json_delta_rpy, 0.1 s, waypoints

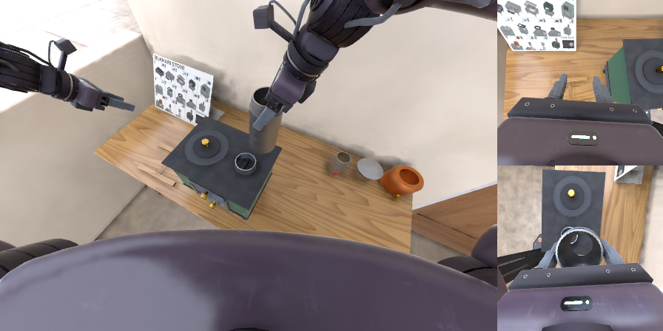R 422 -20 486, 12 39 -91, 95 -30 0, 76. L 536 416 399, 51 -35 -79, -55 -83 1, 50. Base. Camera 122 5 753, 50 2 -87, 4 -100 0

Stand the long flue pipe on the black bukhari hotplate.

{"right": {"position": {"x": -16.4, "y": 22.9, "z": -10.3}, "rotation": {"roll": 0.0, "pitch": 0.1, "yaw": 1.4}, "grip": 0.58}, "left": {"position": {"x": 0.2, "y": 0.2, "z": 0.0}}, "base": {"forward": -0.1, "left": -0.6, "turn_left": 0.0}}
